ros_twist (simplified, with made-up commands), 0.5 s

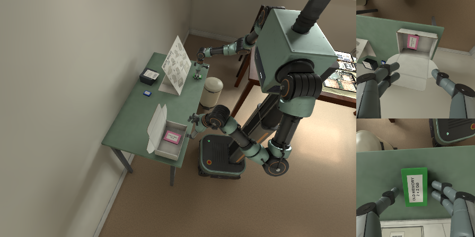R 361 -488 817, 0 0 -100, 19 98 0, 66, tips 0 -42 146, 12 41 147, -12 41 147. L 427 251 1138, 42 -22 -88, 15 97 -16, 66, tips 0 42 146, 12 -41 147, -12 -41 146. Base. Camera 487 689 1906, 1 -54 -84, -100 -9 5

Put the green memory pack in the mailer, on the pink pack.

right_twist: {linear: {x: 0.000, y: 0.000, z: 0.000}, angular: {x: -0.01, y: 0.01, z: 0.00}}
right_gripper: {position: 0.056}
right_thumb: {thumb_x: 0.000, thumb_y: 0.011, thumb_z: 0.000}
right_index: {index_x: 0.000, index_y: -0.010, index_z: 0.000}
right_middle: {middle_x: 0.000, middle_y: -0.010, middle_z: 0.000}
left_twist: {linear: {x: 0.000, y: 0.000, z: 0.000}, angular: {x: 0.00, y: 0.00, z: 0.00}}
left_gripper: {position: 0.066}
left_thumb: {thumb_x: 0.000, thumb_y: 0.000, thumb_z: 0.000}
left_index: {index_x: 0.000, index_y: 0.000, index_z: 0.000}
left_middle: {middle_x: 0.000, middle_y: 0.000, middle_z: 0.000}
cmd_vel: {linear: {x: 0.000, y: 0.000}, angular: {z: 0.000}}
